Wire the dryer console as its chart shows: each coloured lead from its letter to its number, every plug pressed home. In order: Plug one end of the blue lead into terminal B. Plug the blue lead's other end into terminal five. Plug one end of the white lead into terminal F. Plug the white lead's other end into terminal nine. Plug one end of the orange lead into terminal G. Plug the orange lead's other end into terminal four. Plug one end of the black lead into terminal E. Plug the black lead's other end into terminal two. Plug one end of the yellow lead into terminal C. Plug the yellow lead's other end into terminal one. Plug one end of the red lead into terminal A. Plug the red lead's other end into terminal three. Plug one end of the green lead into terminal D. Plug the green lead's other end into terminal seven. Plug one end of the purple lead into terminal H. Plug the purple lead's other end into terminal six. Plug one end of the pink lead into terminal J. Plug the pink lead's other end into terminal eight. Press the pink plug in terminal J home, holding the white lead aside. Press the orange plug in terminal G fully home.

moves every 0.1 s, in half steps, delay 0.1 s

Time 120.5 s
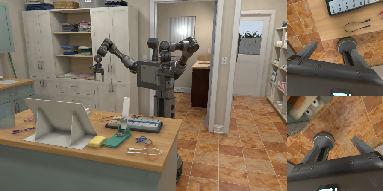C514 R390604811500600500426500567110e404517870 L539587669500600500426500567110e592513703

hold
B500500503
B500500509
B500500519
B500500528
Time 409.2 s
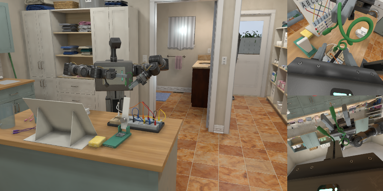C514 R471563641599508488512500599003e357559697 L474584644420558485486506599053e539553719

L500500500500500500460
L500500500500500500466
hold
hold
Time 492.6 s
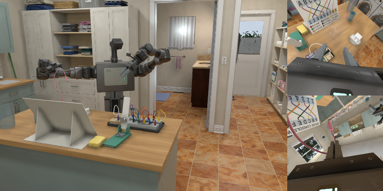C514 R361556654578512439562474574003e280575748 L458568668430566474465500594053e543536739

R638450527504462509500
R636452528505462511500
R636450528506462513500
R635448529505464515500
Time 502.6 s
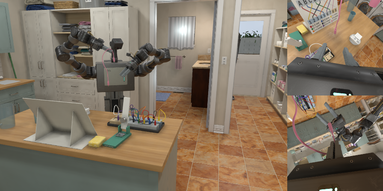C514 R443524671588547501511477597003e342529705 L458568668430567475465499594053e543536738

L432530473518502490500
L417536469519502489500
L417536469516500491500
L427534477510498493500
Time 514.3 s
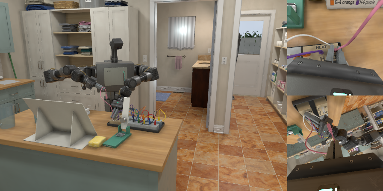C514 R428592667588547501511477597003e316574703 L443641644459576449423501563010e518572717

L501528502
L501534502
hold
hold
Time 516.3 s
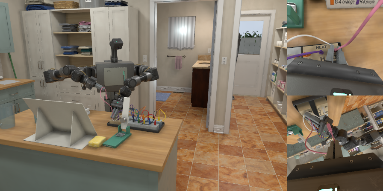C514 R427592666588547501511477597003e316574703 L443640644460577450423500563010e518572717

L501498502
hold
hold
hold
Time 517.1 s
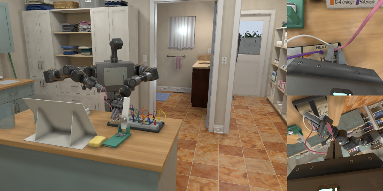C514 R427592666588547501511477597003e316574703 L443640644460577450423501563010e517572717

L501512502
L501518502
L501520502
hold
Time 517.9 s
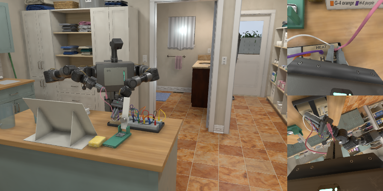C514 R427592666588547501511477597003e316574703 L443640644459576449423501563010e519573717

hold
hold
hold
L501504502502500499512
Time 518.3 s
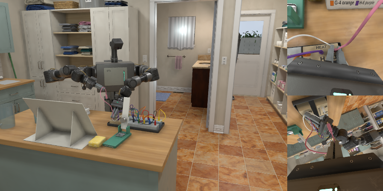C514 R428592666588547501511477597003e316574703 L443640644459576449423501563010e518573717

hold
hold
hold
hold
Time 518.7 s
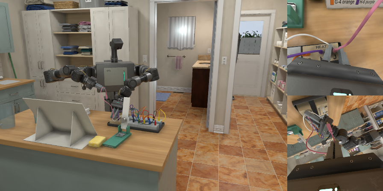C514 R428592666588547501511477597003e316574703 L443641644459576449423501563022e518573717

L500498500
L503490501
L504474505
L508454508
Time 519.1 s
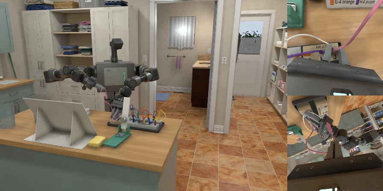C514 R428592666588547501511477597003e316574703 L443640644459576450423501563022e518573717

L510432513
L515414520e524440516
L520402526500502500500e528430520
L519396533498506501500e535434524
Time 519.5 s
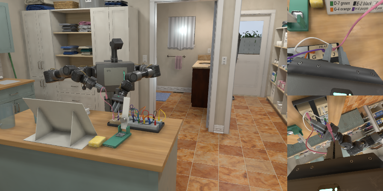C514 R428592666588547501511477597003e316574703 L445627646459576449423501563022e522564719

L509400542497518503500e541442528
L501402552496530506500e544448531
L489406566495546509500
L481416572494554511500
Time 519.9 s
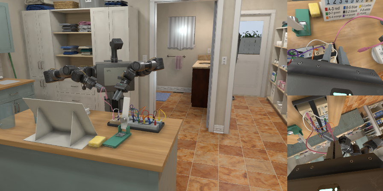C514 R427592666588547501511477597003e316574703 L447606655452574453430501572022e530551725

L479430566494552511500
L484446553496544511500
L488466533499528507500
L494484516502514504500
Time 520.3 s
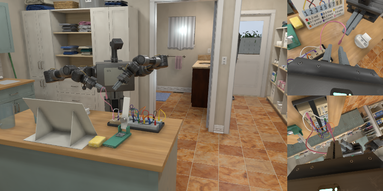C514 R428592666588547501511477597003e316574703 L444591668433568470459500591022e538548730

L496494506501506502500
hold
L500500500
hold
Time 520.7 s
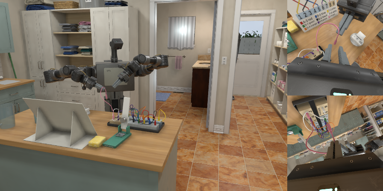C514 R427592666588547501511477597003e316574703 L443589670430567474465499594022e539548730

hold
hold
hold
L496508500500500496514
L491520500502500488500
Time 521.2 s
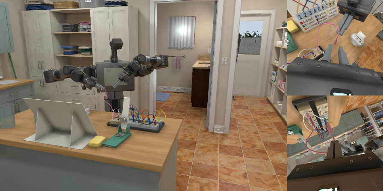C514 R427592666588547501511477597003e316574703 L443589670430567475465499594022e539548730

L481540497506500478500
L472558495508498468500
L462564493510498467500e404474474
L458558490507500471500
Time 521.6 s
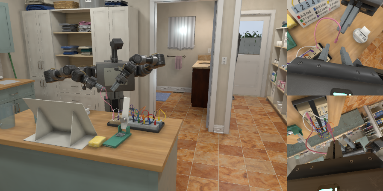C514 R428592666588547501511477597003e316574703 L440597670441577477465501594036e529545727

L460542489505500482500
L464530487
L476518489499500498500
L486508493
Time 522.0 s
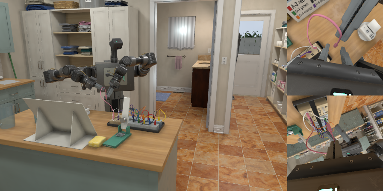C514 R427592666588547501511477597003e316574703 L431606667452586481465501594036e512544722

L495502498
hold
hold
hold
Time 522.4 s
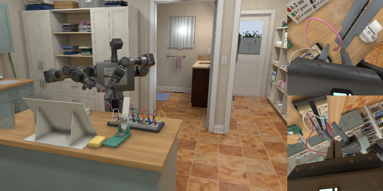C514 R427592666588547501511477597003e316574703 L429608666452586480465502594036e510544721

hold
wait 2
L500500500500500500464
hold
hold
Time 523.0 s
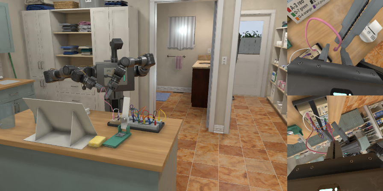C514 R427592666588547501511477597003e316574703 L429608666452586480465502594036e510544721

hold
hold
hold
hold
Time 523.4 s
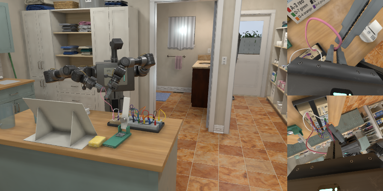C514 R428592666588547501511477597003e316574703 L429608666452586480465502594010e510544721

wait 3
R500500500500500500540
R500500500500500500540
R501500502500500500540
R501500502500500500539
hold
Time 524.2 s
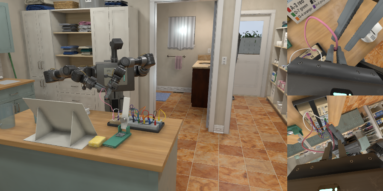C514 R428592666588547501511477597026e316574703 L429608666452586480465502594010e510544721

hold
hold
R497498499
R494494501
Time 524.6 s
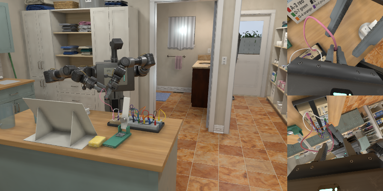C514 R428592666588547501511477597050e316574703 L429608666452586480465502594010e510545721

R478486501 L503498503500498500500
R461478502 L510498502500496500500
R447474499497500499500 L530498504499488503500
R443476499494502501500 L553498507500478504500
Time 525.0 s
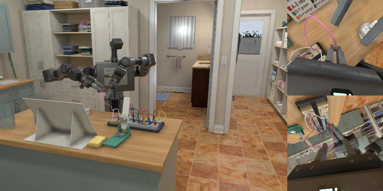C514 R422589666588547501511478597050e313573705 L431607666453586479463502593010e511544722

R454498498486504502500 L581498511498470505500
R469520498477506501500 L601498512496464506500e601504530
R483542496471506504500 L610500513497460508500e605502540
R491556495467508505500 L609502514497458508500
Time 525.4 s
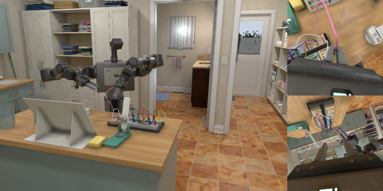C514 R413590666588547492515490598050e305573711 L448607668455583466443502582010e528546726

R498560495467508505500 L593510508496464506500
R500560496470508506500 L570524500497470503500
R506554493473506508500 L535544489498482501500
R510554493475506509500 L505562481498490501500
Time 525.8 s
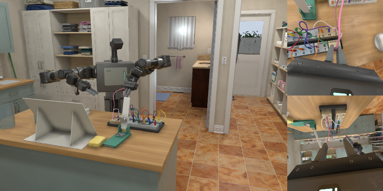C514 R413602665585547476520513597050e301578715 L466611670462580454424501565010e544548733

R514554492477506508500 L486570473e483542477
R515552494479506507500 L480574469e475544474
R513544494482506508500 L480570474e476544475
R512538497484504507500 L482568479
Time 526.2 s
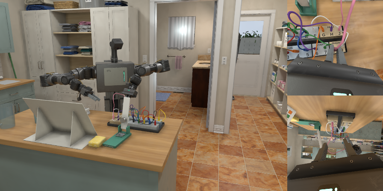C514 R415613663581547465523530593050e302584714 L463625664463580453423501563010e542557729

R507524497489502505500 L487554486
R504516500495502502500 L494542492
L497524497
R501502502 L498514501
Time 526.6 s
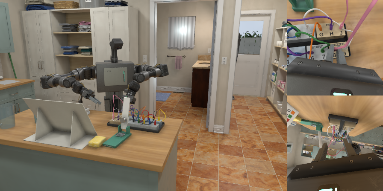C514 R417618662579547460523537590050e304587713 L461636661463580453423501563010e538566725

L501504502
hold
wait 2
L499500498
L498502496
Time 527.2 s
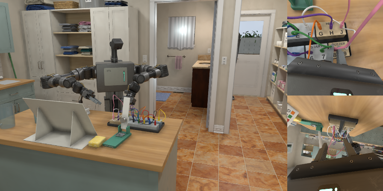C514 R417618662579547460523537590050e304587713 L461637661463580453423501563010e538567725

L499506498
L500508500
L502514499
L500520500
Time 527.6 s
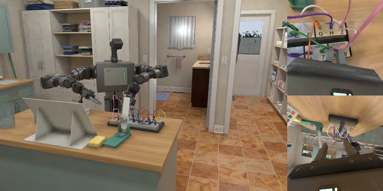C514 R417618662579547460523537590050e304587713 L460638661463580453423501563010e538568725

L500526500
L502532499
L502530499
L502522499
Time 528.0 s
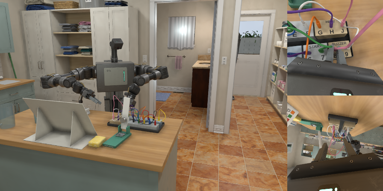C514 R417618663579547460523537590050e304587713 L460641661462579451423502563010e538571725

L502512499
L502504499
hold
hold
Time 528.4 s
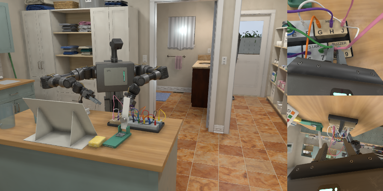C514 R417618663579547460523537590050e304587713 L460641661462579452423501564010e539571725

hold
R505502498498500501496
R511508495496498502500
R526520489493494505496
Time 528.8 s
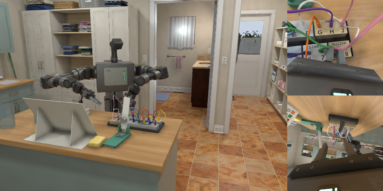C514 R417618662579547460523538590050e304587713 L460641661462579452423501564010e538571724

R541530484488492507496e537512471
R558540477482490510500e547518462
R569546472480488509496
R569550472482488508500
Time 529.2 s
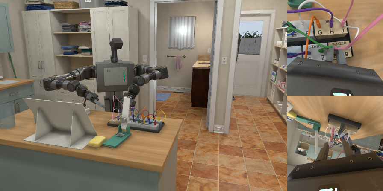C514 R427625659579547461515548587038e311590707 L460641661462579452423501564010e538570724

R563544475484490507496
R554536479489492505500
R544528481495496502496
R532520484
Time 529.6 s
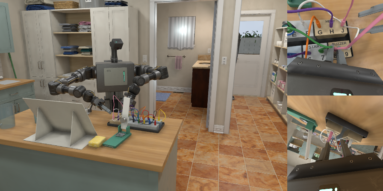C514 R439634654580547462507556582030e323596700 L460641661462579452423501564010e538571725

R523514488498500501496
R515508494
R507504497500500500496
hold
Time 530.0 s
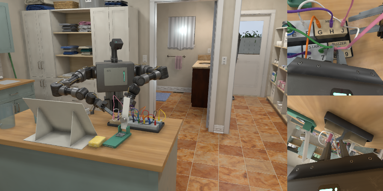C514 R444637652580547461506557582022e329599698 L460641661462579452423501564010e538571725

hold
hold
R500500500500500500496
hold
R502502499500500500496
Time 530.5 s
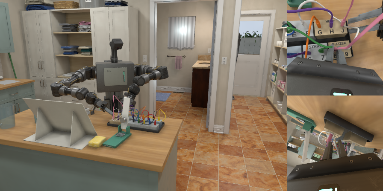C514 R444637652580547461506557582018e329599698 L460641661462579452423501564010e538571725

hold
R500500500500500500496
hold
R499500498500500500497
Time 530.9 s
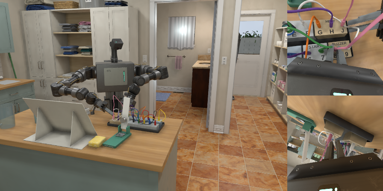C514 R444637652580547461506557582010e329599698 L460641661462579452423501564010e538571725

hold
R502500499500500500497
hold
hold
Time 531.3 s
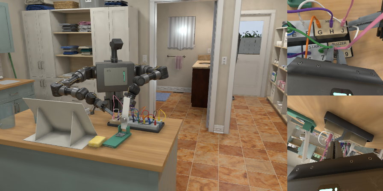C514 R444637652580547461506557582003e329599698 L460641661462579452423501564010e538571725

hold
hold
R500500500500500500505
hold
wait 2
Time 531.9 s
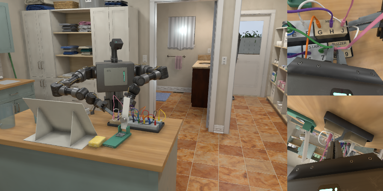C514 R444637652580547461506557582003e329599698 L460641661462579452423501564010e538571725

hold
R497502499
R494502501
R490502502
R488502503
R488502503
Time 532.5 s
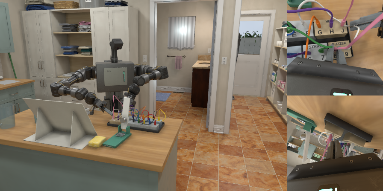C514 R442637652580547461506557582003e328599699 L460641661462579452423501564010e538571725

R489502505501500502500
R489500505
R488500503
R486502504
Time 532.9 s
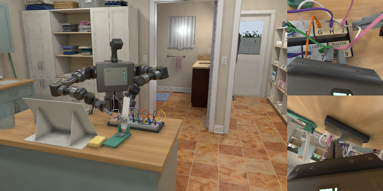C514 R440637653579547461506557582003e326599699 L460641661462579452423501564010e538571725

R486502504
R486500504
R488500503
R488502503502502499500
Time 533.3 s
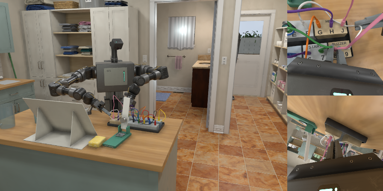C514 R438638653579547462506557582003e324599701 L460641661462579452423501564010e538571725

R488502503
R490500502
hold
hold
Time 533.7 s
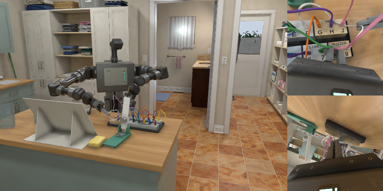C514 R436638654579547461507556582003e322599702 L460641661462579452423501564010e538571725

hold
R499500498500500500515
hold
hold
R499500498
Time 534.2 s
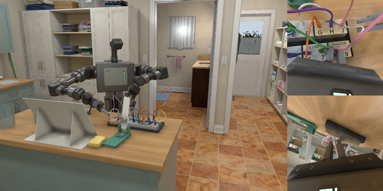C514 R436638654579547461507556582018e322599702 L460641661462579452423501564010e538571725

hold
hold
L500502500
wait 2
R504504498
R507508495
R509512492498500501500
